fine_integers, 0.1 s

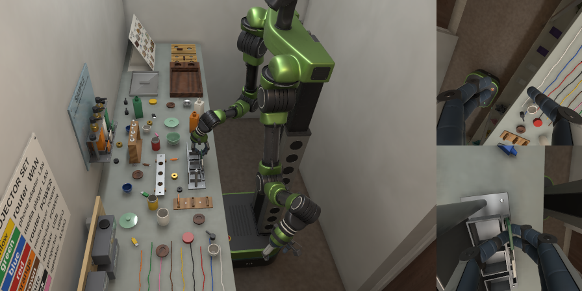R 330 -29 56, -13 0 -99, -99 3 13, 0, tips 0 -6 144, 12 9 146, -12 9 146. L 119 659 219, 0 0 -100, 91 42 0, 59, tips 0 39 145, 12 -38 147, -12 -38 147. Base. Camera 465 1187 1288, -13 -71 -69, -99 12 7
33048,-2883,5602,21221,-21883,-1376,0,0,-644,14415,1152,850,14636,-1151,920,14593,11944,65874,21871,16890,26466,-20,5930,0,3874,14543,1152,-3767,14678,-1152,-3765,14678,0,0,0

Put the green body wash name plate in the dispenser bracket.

33051,-2921,4870,21226,-21909,-1385,0,0,2059,12709,1151,-1714,13230,-1151,-1575,13196,11926,65888,21868,16889,26466,-21,5938,0,3896,14545,1151,-3798,14681,-1151,-3798,14681,-7,2,2
